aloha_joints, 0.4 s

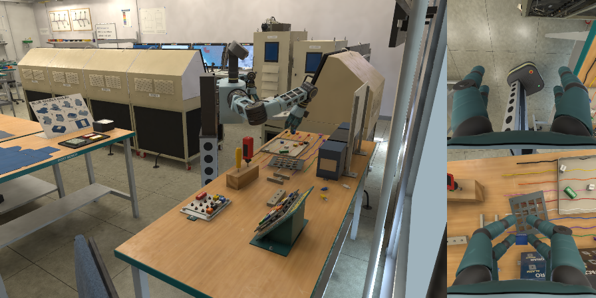R joints 78 81 -62 110 -65 114 162, 343 -338 241, -30 21 -93, 58 82 -1, 14, tips 19 -15 131, 19 15 131, -19 16 131, -19 -16 131. L joints 99 133 -83 136 -85 104 -27, 202 470 197, 0 1 -100, 86 -50 0, 112, tips 19 66 131, 19 -66 131, -19 -66 131, -19 66 131. Torso joints 654. Base. Camera -9 -1898 703, 0 94 -35, 100 0 -1
[1.733, 2.319, -1.443, 2.365, -1.476, 1.822, -0.476, 1.00, 0.019, 0.066, 0.131, 0.019, -0.066, 0.131, -0.019, -0.066, 0.131, -0.019, 0.066, 0.131, 1.366, 1.409, -1.084, 1.920, -1.134, 1.994, 2.827, 0.12, 0.019, -0.015, 0.131, 0.019, 0.015, 0.131, -0.019, 0.016, 0.131, -0.019, -0.016, 0.131, 0.654, 0.000, 0.000, 0.000]

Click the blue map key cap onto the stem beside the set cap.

[1.731, 2.321, -1.441, 2.366, -1.474, 1.821, -0.477, 1.00, 0.019, 0.066, 0.131, 0.019, -0.066, 0.131, -0.019, -0.066, 0.131, -0.019, 0.066, 0.131, 1.692, 1.202, -1.347, 1.752, -1.071, 2.011, 2.908, 0.12, 0.019, -0.015, 0.131, 0.019, 0.015, 0.131, -0.019, -0.001, 0.124, -0.019, 0.001, 0.125, 0.654, 0.000, 0.000, 0.000]
